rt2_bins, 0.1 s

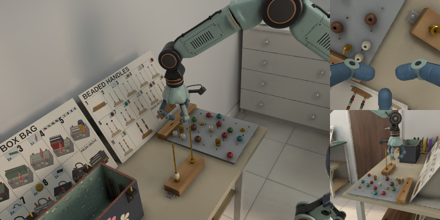R 575 56 944, -2 0 -100, 24 97 -1, 29, tips 0 -22 133, 20 11 133, -19 11 133. Base. Camera 232 906 1610, 35 -75 -56, -93 -36 -10

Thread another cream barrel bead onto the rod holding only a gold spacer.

0 130 118 113 128 128 137 203 128 128 128 128 128 128 128 128 128 128 128 128
